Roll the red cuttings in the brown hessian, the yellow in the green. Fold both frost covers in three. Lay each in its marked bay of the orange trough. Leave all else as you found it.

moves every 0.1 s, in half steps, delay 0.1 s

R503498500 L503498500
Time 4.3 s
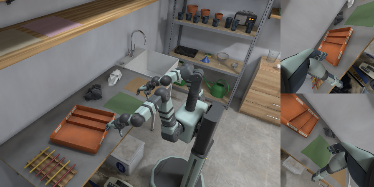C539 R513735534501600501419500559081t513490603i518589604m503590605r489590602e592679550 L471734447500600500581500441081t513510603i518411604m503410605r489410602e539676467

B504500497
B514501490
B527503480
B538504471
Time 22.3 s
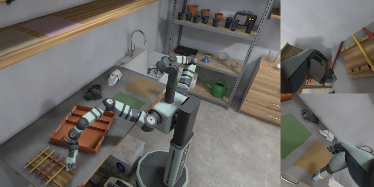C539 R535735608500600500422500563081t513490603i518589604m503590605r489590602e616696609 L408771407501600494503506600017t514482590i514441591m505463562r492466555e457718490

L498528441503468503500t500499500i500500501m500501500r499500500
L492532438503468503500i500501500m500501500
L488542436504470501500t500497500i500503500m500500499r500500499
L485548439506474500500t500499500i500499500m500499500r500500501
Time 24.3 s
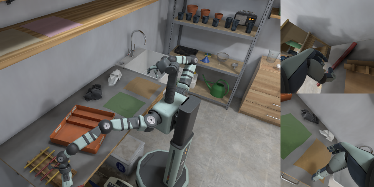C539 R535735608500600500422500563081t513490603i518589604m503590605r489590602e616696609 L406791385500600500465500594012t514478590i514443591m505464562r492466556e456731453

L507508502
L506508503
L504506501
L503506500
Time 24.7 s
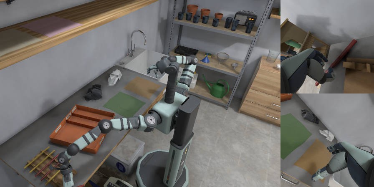C539 R535735608500600500422500563081t513490603i518589604m503590605r489590602e616696609 L407793385500600500465500594012t514478590i514443591m505464562r492466556e455732455

L503506500
L503506500
L503506500
L503506500
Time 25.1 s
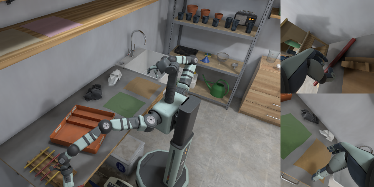C539 R535735608500600500422500563081t513490603i518589604m503590605r489590602e616696609 L407795385500600500465500594012t514478590i514443591m505464562r492466556e455732455

L503506500
L503506500
L503508500
L501506501
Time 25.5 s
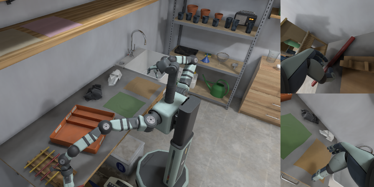C539 R535735608500600500422500563081t513490603i518589604m503590605r489590602e616696609 L407797385500600500465500594012t514478590i514443591m505464562r492466556e455734454

L503506500
L503506500
L504508501
L503498500
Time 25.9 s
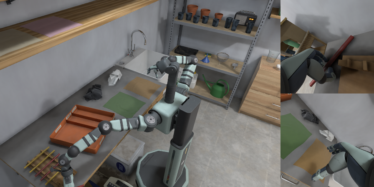C539 R535735608500600500422500563081t513490603i518589604m503590605r489590602e616696609 L406798385499600499465500594012t514478590i514443591m505464562r492466556e455735454

Lt500500501
Li500499501
hold
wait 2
Lt500497500i500503501
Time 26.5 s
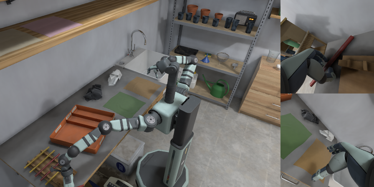C539 R535735608500600500422500563081t513490603i518589604m503590605r489590602e616696609 L406798385500600500465500594012t514478591i515443591m505464562r492466556e455734454

Lt500495500i500504500
Li500505500
L503500503i500505500
Li500505500
Lt500499500i500505500
